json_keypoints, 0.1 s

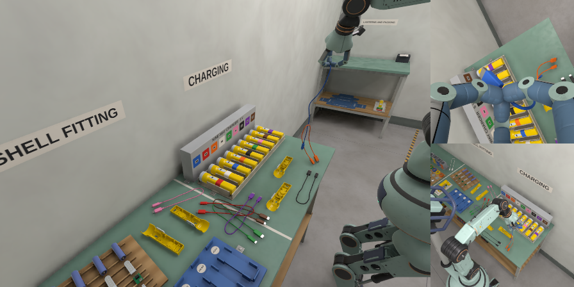R 372 -89 447, 22 -42 -88, -41 78 -47, 0, tips 0 -6 131, 8 4 133, -8 4 133. Base. Camera 198 924 679, 51 -68 -53, -81 -58 -4
{"arm": {"points": [345.8, -38.6, 552.9, 376.5, -96.4, 451.8, 368.3, -80.8, 442.4], "thumb": [0.0, -6.3, 131.3], "index": [8.0, 3.6, 133.1], "middle": [-7.6, 3.9, 132.8]}, "base": [0.0, 0.0, 0.000]}

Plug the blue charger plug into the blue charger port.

{"arm": {"points": [345.8, -38.7, 552.8, 376.4, -96.5, 451.7, 368.2, -80.9, 442.2], "thumb": [0.0, 0.2, 126.7], "index": [-3.0, -1.4, 125.0], "middle": [2.4, -1.1, 124.8]}, "base": [-0.1, 0.2, 0.000]}
